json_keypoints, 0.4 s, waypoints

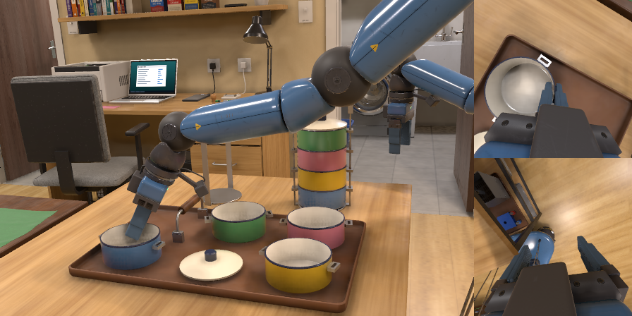R 400 -332 69, 0 0 -100, 0 -100 0, 94. L 721 399 39, 40 24 -88, 52 -86 0, 8. Base. Camera 28 1068 436, 53 -81 -27, -84 -54 -5
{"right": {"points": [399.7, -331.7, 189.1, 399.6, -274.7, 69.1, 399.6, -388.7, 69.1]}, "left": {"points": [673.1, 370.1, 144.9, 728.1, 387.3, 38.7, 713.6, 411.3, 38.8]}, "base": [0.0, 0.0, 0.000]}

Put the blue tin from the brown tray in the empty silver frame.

{"right": {"points": [399.8, -331.8, 189.0, 399.7, -274.8, 69.0, 399.7, -388.8, 69.0]}, "left": {"points": [675.7, 328.7, 269.5, 732.9, 329.7, 163.6, 729.1, 349.3, 163.6]}, "base": [0.2, -0.1, 0.000]}
